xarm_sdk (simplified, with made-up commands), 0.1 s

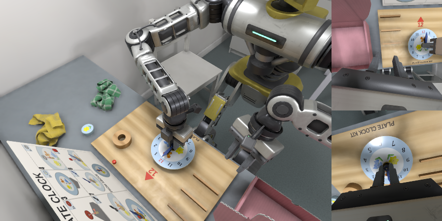R 425 -51 775, 0 0 -100, -6 100 0, 14. L 391 144 880, 30 -7 -95, -23 -97 0, 35. Base. Camera 693 193 1387, -44 -46 -77, -72 70 -1
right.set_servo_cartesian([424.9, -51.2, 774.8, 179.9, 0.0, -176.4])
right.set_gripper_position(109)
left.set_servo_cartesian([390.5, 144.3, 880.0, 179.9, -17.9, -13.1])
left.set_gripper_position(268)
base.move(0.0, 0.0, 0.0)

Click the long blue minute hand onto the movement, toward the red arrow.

right.set_servo_cartesian([424.8, -51.3, 773.8, 180.0, 0.0, -176.4])
right.set_gripper_position(218)
left.set_servo_cartesian([390.3, 144.3, 879.8, 179.9, -17.9, -13.1])
base.move(-0.2, 0.0, 0.0)
